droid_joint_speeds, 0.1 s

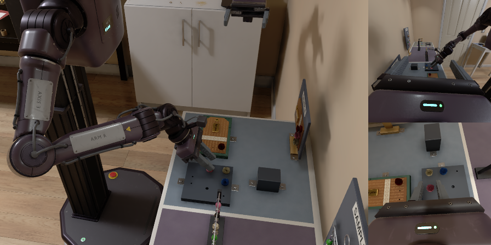R joints 6 56 -42 121 -15 -56 -104, 472 -194 54, 64 3 -77, 5 -100 0, 33. L joints 54 64 -55 89 -46 64 -139, 514 174 325, -3 -100 -7, -100 3 -5, 110. Torso joints 813. Camera 572 -943 893, -17 72 -67, 98 22 -2

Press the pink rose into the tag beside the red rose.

[0.03, -0.02, -0.27, -0.17, 0.43, 0.11, -0.26, 0.70, 0.00, 0.00, 0.00, 0.00, 0.00, 0.00, 0.00, 0.00, 0.000]
